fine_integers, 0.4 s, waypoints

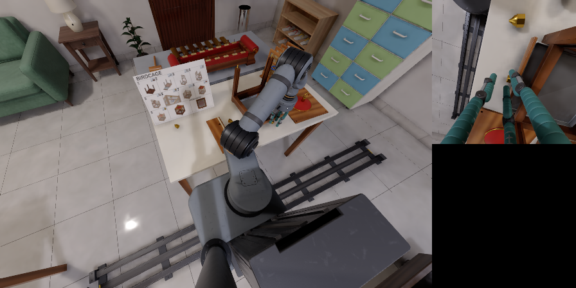R 385 -430 55, -2 0 -100, 48 88 -1, 36. Base. Camera 0 141 802, 45 -20 -87, -41 -91 0
38470,-43036,5524,-7660,-30214,30,3616,0,0,0

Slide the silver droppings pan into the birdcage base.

40675,-43056,4253,-7662,-30203,80,3616,-4,28,0
